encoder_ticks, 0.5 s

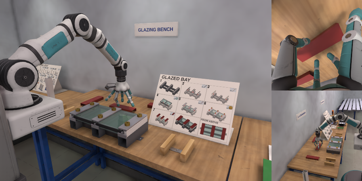R joints -1 54 78 0 48 1, 699 12 53, 0 0 -100, 100 0 0, 70, tips 0 -44 146, 110 -36 132, 25 35 147, -25 34 146, -111 -36 131. Torso joints 753. Base. Camera -270 -730 512, 80 52 -30, 54 -84 -2
2037,2662,2931,2049,2596,2058,70,0,-44,146,110,-36,132,25,35,147,-25,34,146,-111,-36,131,753,0,0,2048

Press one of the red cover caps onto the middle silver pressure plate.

2036,2712,2910,2049,2568,2058,72,0,-45,146,113,-37,129,26,36,147,-26,36,147,-114,-37,128,753,0,0,2048
